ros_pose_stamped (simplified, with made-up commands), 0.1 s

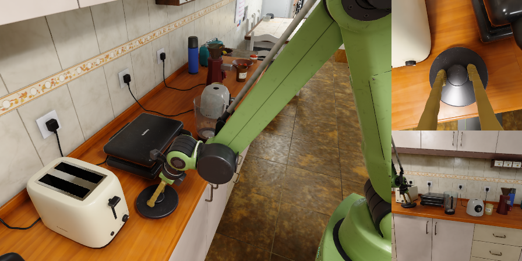R 670 205 50, 42 9 -90, 21 -98 0, 50. Camera 219 593 728, 48 -66 -57, -81 -59 0
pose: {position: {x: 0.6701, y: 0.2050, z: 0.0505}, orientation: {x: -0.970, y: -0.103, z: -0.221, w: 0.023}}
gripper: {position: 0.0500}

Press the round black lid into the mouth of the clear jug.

pose: {position: {x: 0.6578, y: 0.2011, z: 0.0879}, orientation: {x: -0.971, y: -0.087, z: -0.223, w: 0.021}}
gripper: {position: 0.0298}
